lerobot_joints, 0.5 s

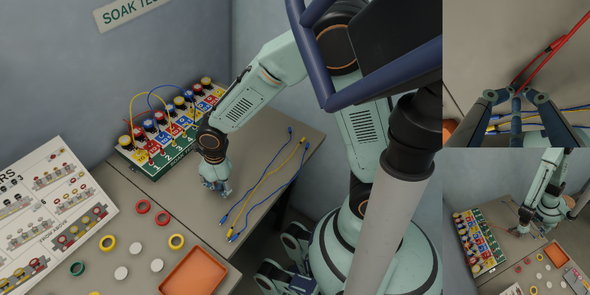R joints -21 12 125 -7 33 155, 336 136 24, 0 1 -100, -63 -78 -1, 8, tips 0 -3 146, 0 8 148, -23 13 146. Torso joints 169. Base. Camera -1 489 781, 43 -49 -76, -77 -64 -3
{"j1.pos": -20.8, "j2.pos": 12.0, "j3.pos": 125.0, "j4.pos": -6.8, "j5.pos": 32.5, "j6.pos": 154.9, "grip.pos": 6, "thumb_x.pos": 0.0, "thumb_y.pos": -2.5, "thumb_z.pos": 146.3, "index_x.pos": -0.3, "index_y.pos": 7.9, "index_z.pos": 147.7, "middle_x.pos": -22.7, "middle_y.pos": 13.2, "middle_z.pos": 146.5, "t1.pos": 168.6, "forward.pos": 0.0, "left.pos": 0.0, "turn_left.pos": 0.0}

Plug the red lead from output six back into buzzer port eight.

{"j1.pos": -20.6, "j2.pos": 11.9, "j3.pos": 125.2, "j4.pos": -6.8, "j5.pos": 32.4, "j6.pos": 154.9, "grip.pos": 13, "thumb_x.pos": 0.0, "thumb_y.pos": 8.2, "thumb_z.pos": 140.3, "index_x.pos": -14.1, "index_y.pos": -7.8, "index_z.pos": 136.4, "middle_x.pos": -22.1, "middle_y.pos": 12.5, "middle_z.pos": 146.3, "t1.pos": 168.5, "forward.pos": 0.0, "left.pos": 0.1, "turn_left.pos": 0.0}
